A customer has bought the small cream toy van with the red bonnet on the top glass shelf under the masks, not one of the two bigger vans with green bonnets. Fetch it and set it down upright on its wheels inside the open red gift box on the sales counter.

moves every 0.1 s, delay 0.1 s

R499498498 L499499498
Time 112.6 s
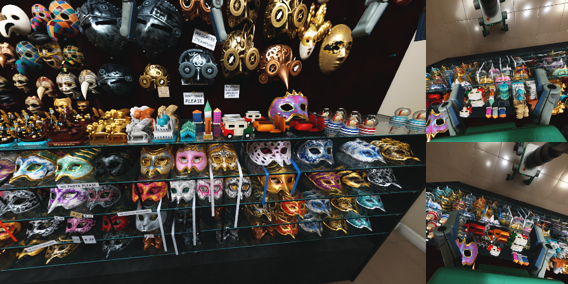C524 R577483323500600500401500483116e616470260 L487486315500600500401500483116e441465251

B505500500
B518500500
B534500500
B544500500
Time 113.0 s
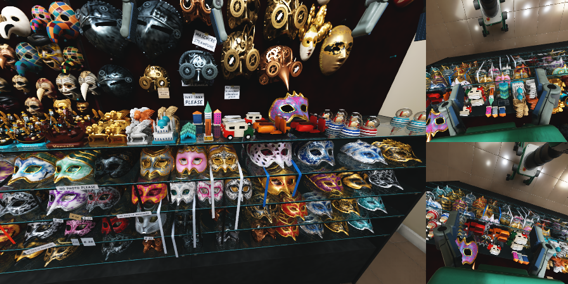C523 R577483323500600500401500483116e616470262 L487485315500600501401500483116e440465254

B542500500
B530500500
hold
hold
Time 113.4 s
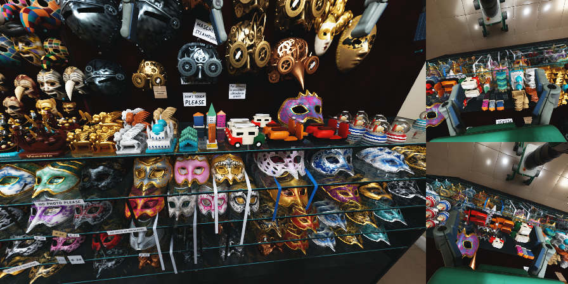C524 R577483323500600499401500483116e616469258 L487486315500600499401500483116e441465249

R500496491
hold
hold
hold
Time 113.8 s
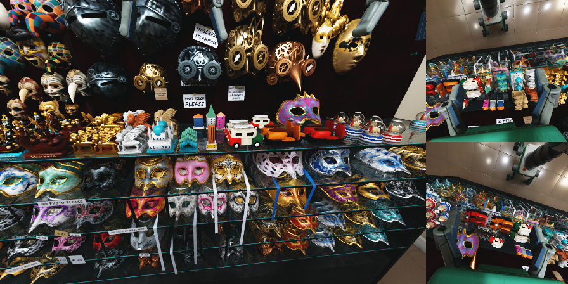C524 R577483323500600500401500483116e616470260 L487486315500600500401500483116e441465251

hold
hold
hold
hold
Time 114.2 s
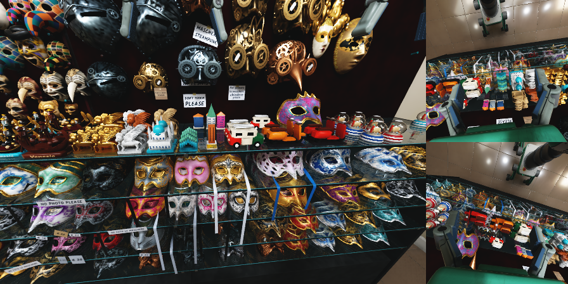C524 R577483323500600500401500483116e616470260 L487486315500600500401500483116e441465252

R496502505501504500500
R493505511502509500493
R490508516503513500500
R488510520503515500489
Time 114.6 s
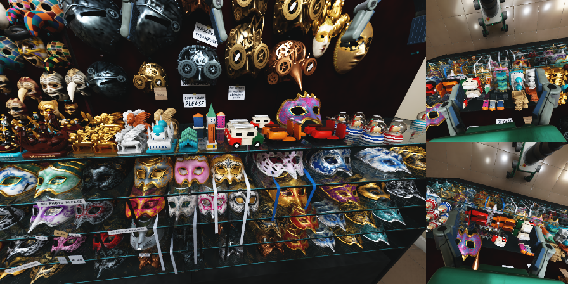C524 R575485327500600502400500494116e614469261 L487486315500600500401500483116e441465252

R486512524504517500500
R485513526504519501490
R485513526505519501500
R485513526505519501495e486500514
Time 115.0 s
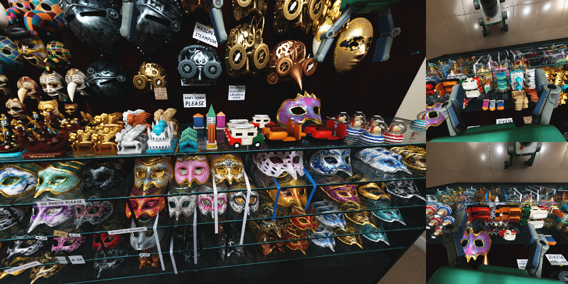C524 R570491338500600507402499520099e608467265 L487486315500600500401500483116e441465251

R485513526505519500500e485500515
R485514526504520500496
R485513526505520501500
R485513526505519501495
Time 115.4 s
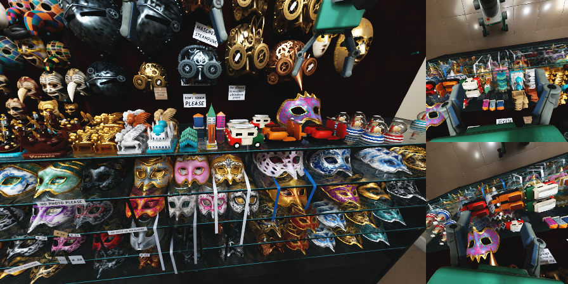C524 R564497349502599512411496546090e601467270 L487486315500600500401500483116e441465251

R486513526505519500500
R485513526505520500495
R485513526505520501500
R485513526505519501495e478507521
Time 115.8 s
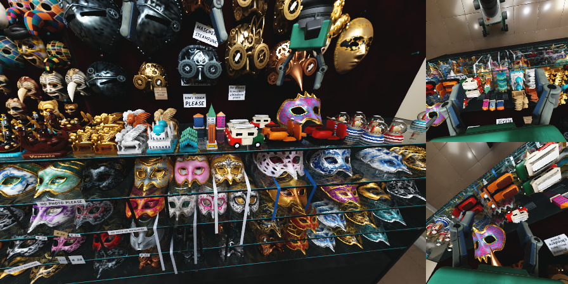C524 R559503361506598517428492569080e591467276 L487486315500600500401500483116e441465251

R486513526504519500500e477509522
R486514527504519500495
R485513527505519501500
R485514526505519501495
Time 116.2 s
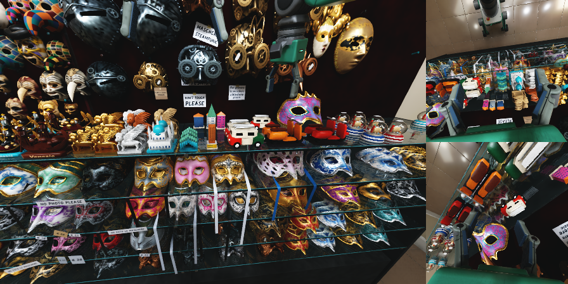C524 R553510372511597520449488585070e581470284 L487486315500600500401500483116e441465251

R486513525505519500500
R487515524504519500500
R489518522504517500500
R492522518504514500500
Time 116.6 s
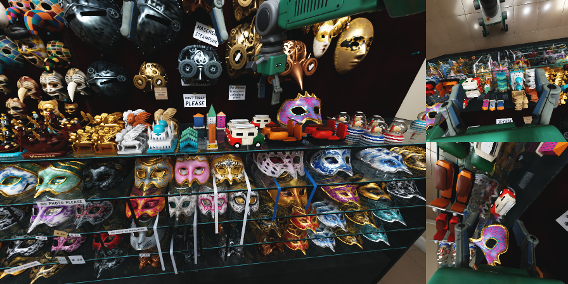C524 R548517383516596522473483595065e570476292 L487486315500600500401500483116e441465251

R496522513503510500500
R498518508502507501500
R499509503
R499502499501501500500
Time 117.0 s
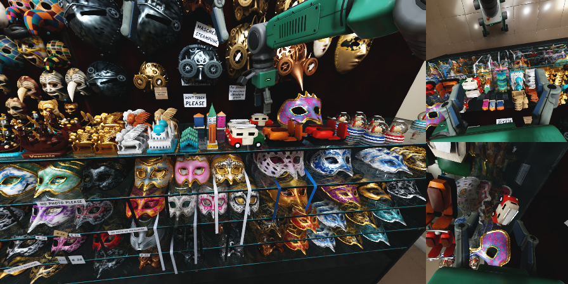C524 R547525388518596523484480597065e568479295 L488486315500600500401500483116e442465251

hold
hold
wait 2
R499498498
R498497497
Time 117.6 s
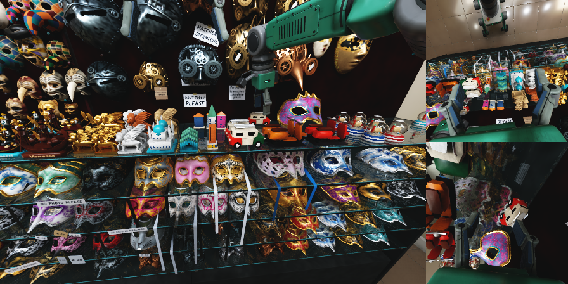C524 R547525388518596523484480597065e568479295 L488486315500600500401500483116e441465251

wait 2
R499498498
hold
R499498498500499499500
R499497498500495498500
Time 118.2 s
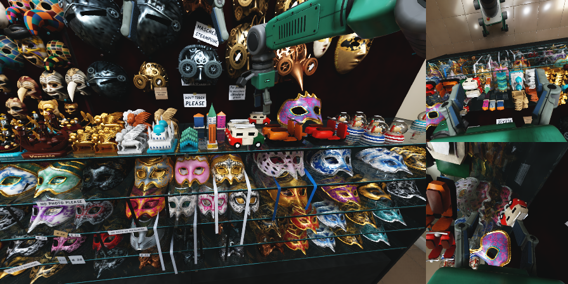C524 R547524387518596523484480597065e567478295 L488486315500600500401500483116e441465251

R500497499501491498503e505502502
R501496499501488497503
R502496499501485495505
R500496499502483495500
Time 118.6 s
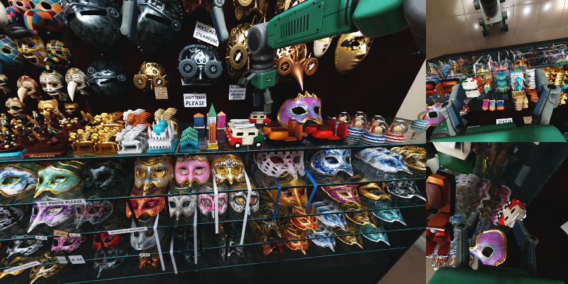C524 R547524387519595526470480593065e570477294 L488485315500600500401500483116e442465251

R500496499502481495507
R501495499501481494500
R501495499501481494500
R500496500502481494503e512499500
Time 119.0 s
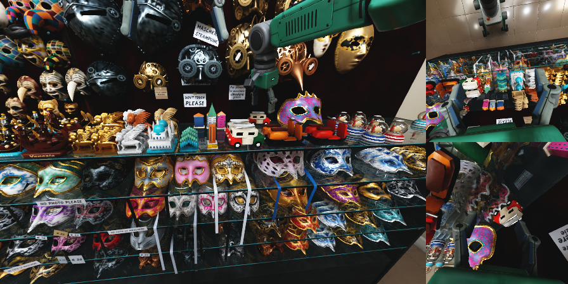C524 R548522388518593533445482582072e573475291 L488485315500600500401500483116e442465251

R500497500502480494505e513500500
R501497501502481494500
R501498501501481495503
R500498502501481495500
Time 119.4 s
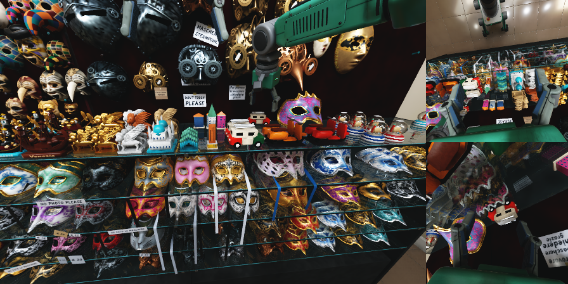C524 R548522389516590540424485563080e578474290 L488486315500600500401500483116e441465251

R500499502501481494500
R500499503502481494500
R500499503502481494505
R500500503502481495500
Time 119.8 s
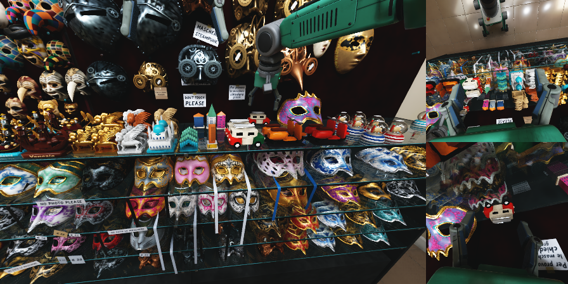C524 R549522390511589545409491540084e583475290 L488486315500600500401500483116e441465251

R500500503501481495500
R501499503501483495500
R500499502501486496503e511507506
R499499501501489497500
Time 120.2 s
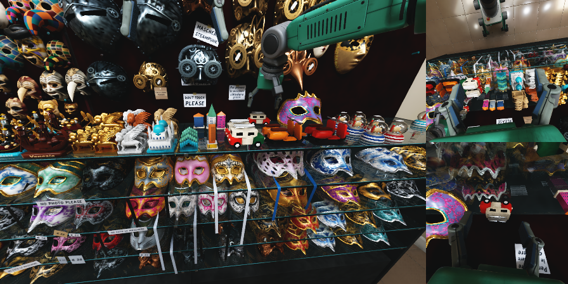C524 R549523392505587549401498515088e587476291 L488486315500600500401500483116e441465251

R499499500501493498500
hold
hold
R499498498500500500500
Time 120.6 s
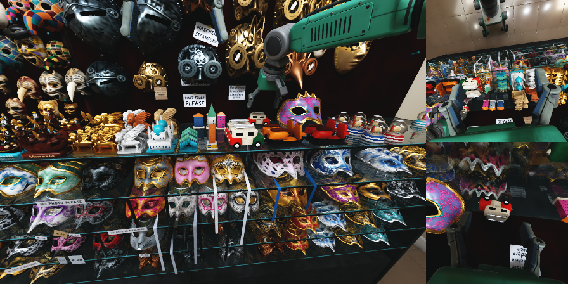C524 R549523393503587550400500506088e589477291 L487486315500600500401500483116e441465251

hold
R499500500
R499505504
R499511509
R500516513500499499500
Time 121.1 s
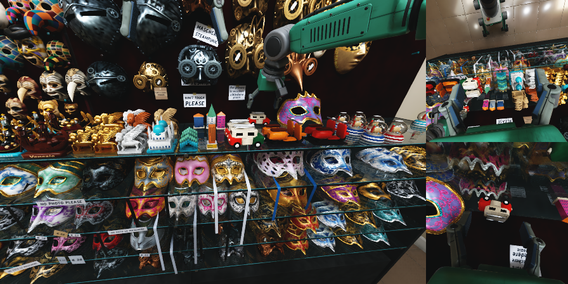C524 R549525394503587550400500506088e588478293 L487486315500600500401500483116e441465251

R500518515
R500515515
R500510514
R500506511
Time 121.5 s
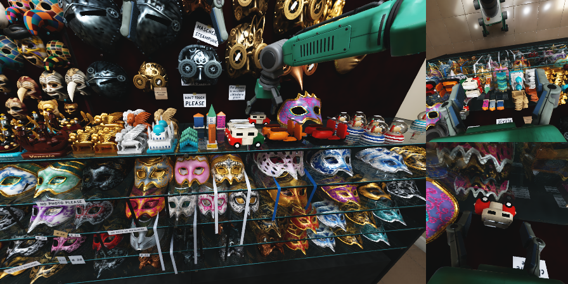C524 R550532401503587549400501505088e586483298 L487486315500600500401500483116e441465251

R499503507
R499500503
R499498500
hold
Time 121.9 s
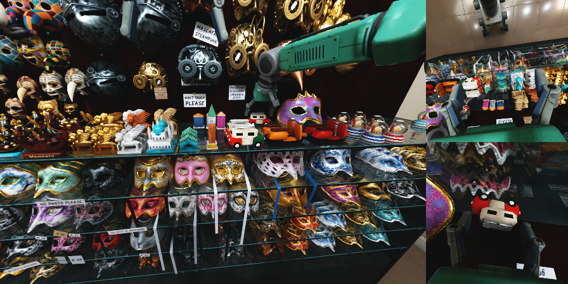C524 R550534404503587550400501505088e585485300 L487486315500600500401500483116e441465251

R499498498501500500481
hold
R499498498500500500500
hold
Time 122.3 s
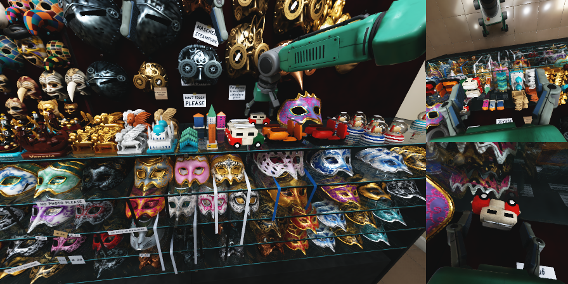C524 R550534404503586550400501505073e585484300 L487486315500600500401500483116e441465251

R499499498500500500497
R499500499
R499500499500499500500
R498500498500497500500
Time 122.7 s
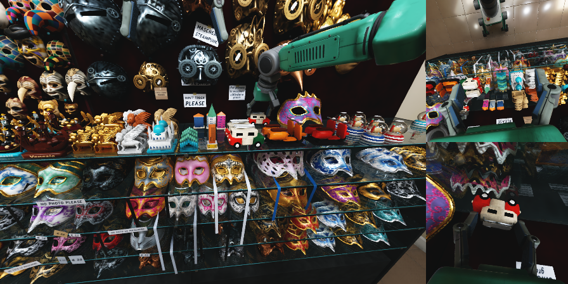C524 R550533404503586550400501505070e585484300 L487486315500600500401500483116e441465251

R497500497500494501500
R496500495500492501500
R495500494499490501500
R494501493499488500500
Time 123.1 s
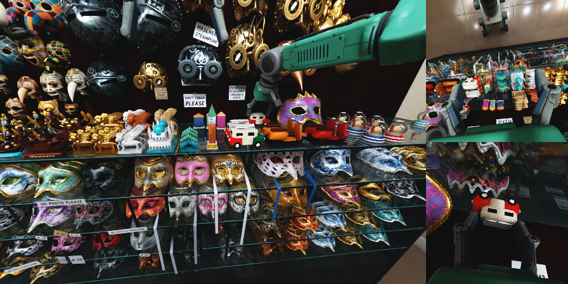C524 R549533403498586550400501494069e588484299 L487486315500600500401500483116e441465251

R494501494500486500500e515508504
R494501493500486500500
R495501494500486501500
R494502493499486501500
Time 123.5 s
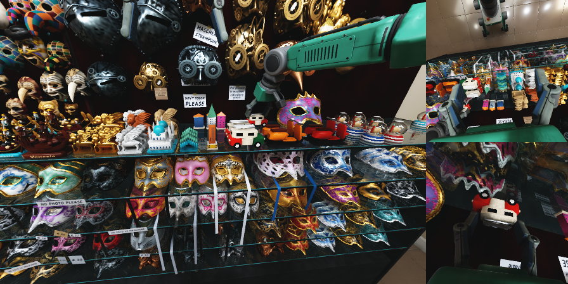C524 R547533401488586549403501476069e593486299 L487486315500600500401500483116e441465251

R493502493499486500500
R493502493499486500500
R494502493500487500500
R494502494500487500500
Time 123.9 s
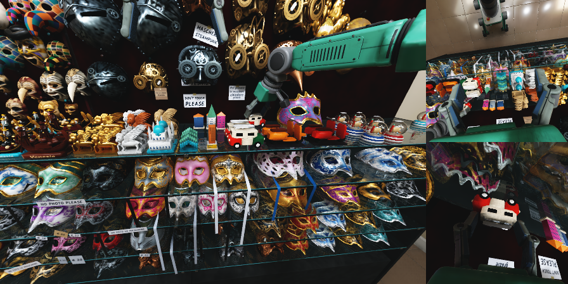C524 R544533398479586546409501458069e597488299 L487486315500600500401500483116e441465251

R495502494499488500500
R495502495499491501500
R496502496499494501511
R498502497499496500500
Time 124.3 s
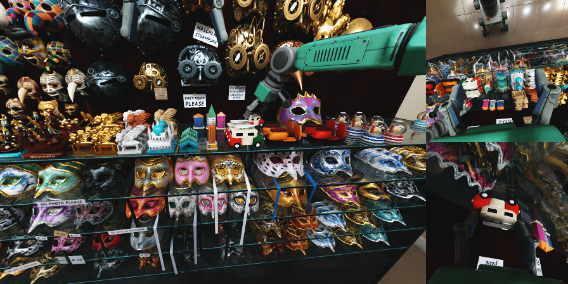C524 R543533397473586543416501446069e600490300 L487486315500600500401500483116e441465251

hold
R499502499
hold
hold
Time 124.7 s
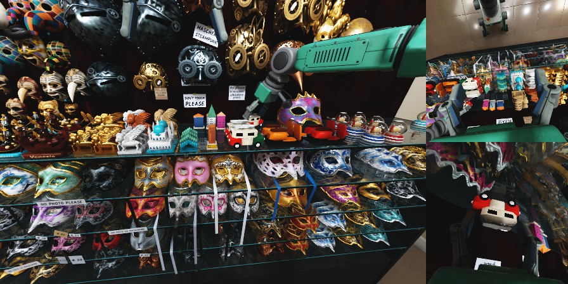C524 R543534397473587541417500445080e600490300 L487486315500600500401500483116e441465251

R499495497
R500487495
R502479494501500500497
R503473493
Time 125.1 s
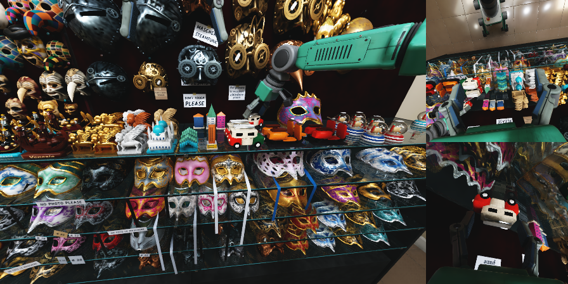C524 R543530396473587542417500445080e600489299 L487486315500600500401500483116e441465251

R503472492500500500496e499497497
R502476493e498499499
R502483495e498500500
R500490497
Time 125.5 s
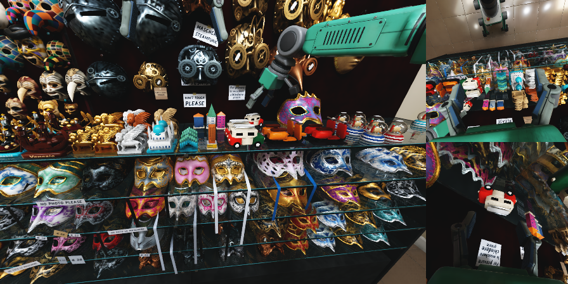C524 R545521394473587542417500445076e600487297 L487486315500600500401500483116e441465251

R499495498
hold
hold
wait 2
R499499498500503500500
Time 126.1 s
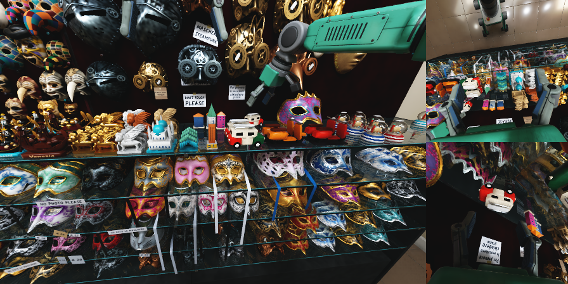C524 R545520394473587542417500445076e600487297 L487486315500600500401500483116e441465251

R499499497500506500500
R498499497499509501500
R498499497499511501500
R498500497499513501500
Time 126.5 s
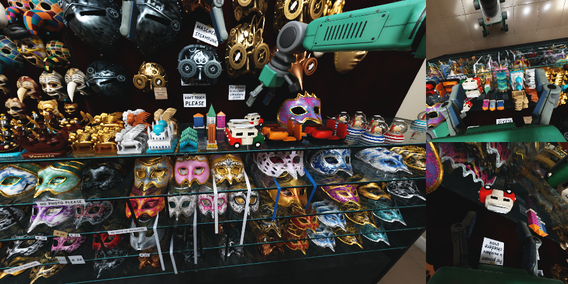C524 R545521393477587544411499455076e598485296 L487486315500600500401500483116e441465251

R497499497499515501497
R497499496499517502500
R498500496499518502500
R498500496499518501500
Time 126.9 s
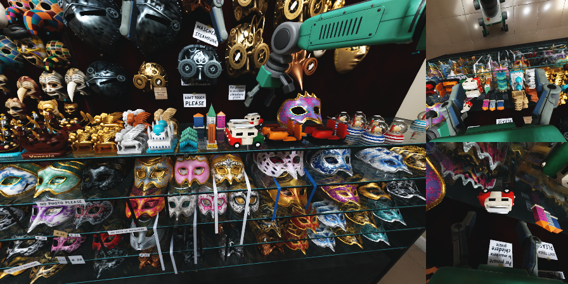C524 R544521392485587547403496477073e594481293 L487486315500600500401500483116e441465251

R498501496498519501500e486495500
R497500496498519501500e485496501
R498500496499519502500e484496501
R498500496499518502500
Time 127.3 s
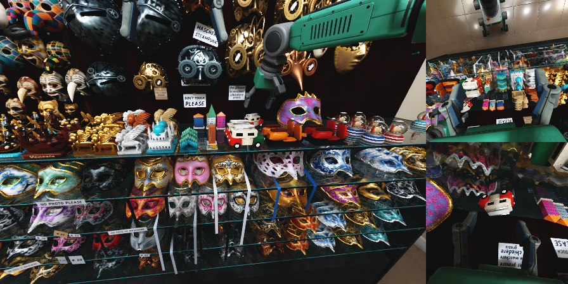C524 R543523392496588547400494504073e589478292 L487486315500600500401500483116e441465251

R498500495499518502497
R498500496498519501500
R497500496498519501496
R497501496499519501500
